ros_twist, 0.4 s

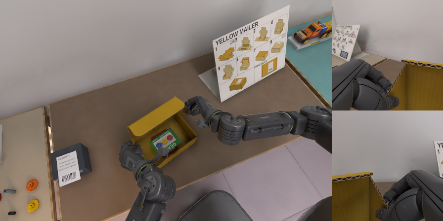R 526 -106 180, 53 40 -75, 74 -65 18, 5, tips 14 30 105, 17 50 107, 3 44 105, -10 42 102, -23 43 91. L 523 124 178, 54 -38 -75, -72 -67 -17, 4, tips 15 -32 104, 17 -52 106, 4 -45 104, -10 -43 102, -23 -42 92. Base. Camera 296 134 793, 39 -25 -89, -59 -81 -3

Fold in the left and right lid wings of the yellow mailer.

right_twist: {linear: {x: -0.001, y: 0.001, z: 0.000}, angular: {x: 0.00, y: 0.00, z: 0.00}}
right_gripper: {position: 0.015}
right_thumb: {thumb_x: -0.003, thumb_y: -0.005, thumb_z: 0.001}
right_index: {index_x: 0.002, index_y: 0.012, index_z: -0.002}
right_middle: {middle_x: 0.000, middle_y: 0.016, middle_z: 0.002}
right_ring: {ring_x: 0.000, ring_y: 0.024, ring_z: 0.000}
right_little: {little_x: 0.000, little_y: 0.024, little_z: 0.000}
left_twist: {linear: {x: 0.000, y: 0.000, z: 0.000}, angular: {x: 0.00, y: 0.00, z: 0.00}}
left_gripper: {position: 0.014}
left_thumb: {thumb_x: -0.003, thumb_y: 0.013, thumb_z: 0.000}
left_index: {index_x: 0.000, index_y: -0.007, index_z: -0.004}
left_middle: {middle_x: 0.000, middle_y: -0.014, middle_z: 0.002}
left_ring: {ring_x: 0.000, ring_y: -0.022, ring_z: 0.002}
left_little: {little_x: 0.000, little_y: -0.020, little_z: 0.000}
cmd_vel: {linear: {x: 0.000, y: 0.000}, angular: {z: 0.000}}
